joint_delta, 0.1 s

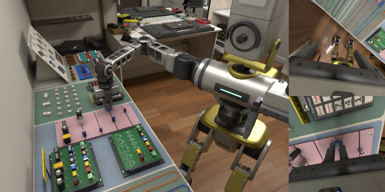R joints 92 109 -96 116 -92 87 123, 262 -492 22, 0 0 -100, -91 42 0, 14. L joints 154 36 -121 95 139 -100 49, 361 180 327, 0 0 -100, 0 -100 0, 110. Torso joints 329. Base. Camera 742 162 639, -62 -54 -57, -66 75 0

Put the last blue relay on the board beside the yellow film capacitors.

R507492538514519541456486 B500500500
